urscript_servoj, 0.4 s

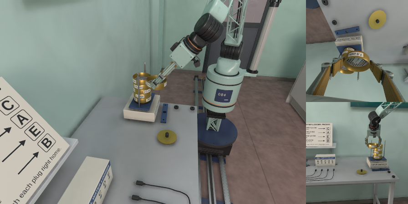R joints 21 28 104 132 -54 -65, 658 -457 280, -14 -59 -79, 97 -25 1, 105. Torso joints 35. Base. Camera 1485 -329 701, -82 -16 -55, -19 98 0
servoj([0.3637, 0.4841, 1.8125, 2.3049, -0.9470, -1.1298])
rq_move(103)
set_torso([0.035])
set_base([0.000, 0.000, 0.0000])

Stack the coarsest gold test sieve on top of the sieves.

servoj([0.4572, 0.3397, 2.0066, 2.1909, -0.7457, -1.2876])
rq_move(122)
